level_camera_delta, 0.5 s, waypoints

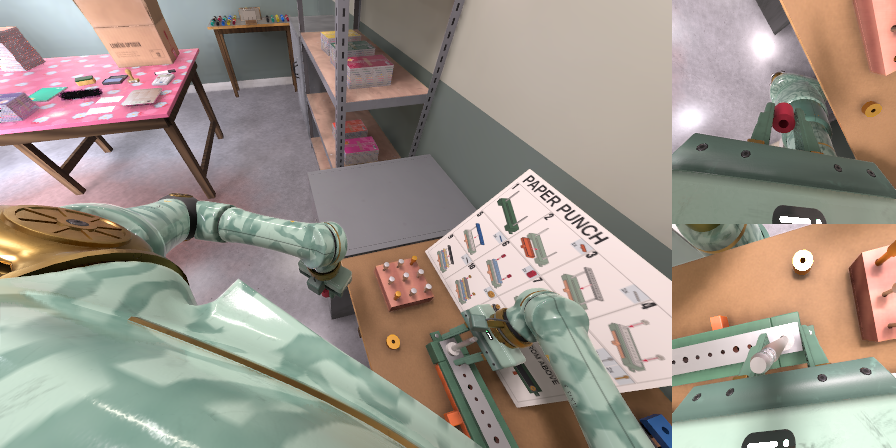R 274 584 96, -44 89 -10, -23 0 97, 42. L -23 545 221, 1 100 0, 85 -1 -53, 27. Base. Camera 654, 0 78 62, 100 0 0

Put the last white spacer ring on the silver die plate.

R501441500500500500500 L500500500500500500492 B500500500
